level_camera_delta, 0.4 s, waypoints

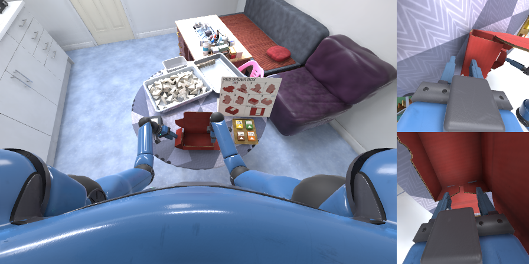R 102 819 402, 0 100 1, 4 -1 100, 62. L -174 833 405, 60 80 -1, 80 -60 -1, 36. Base. Head 0 62. Camera 897, 0 88 47, 100 0 0

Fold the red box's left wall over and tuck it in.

R501508499499500500501 L508500502500500500512 B500500500 E497500
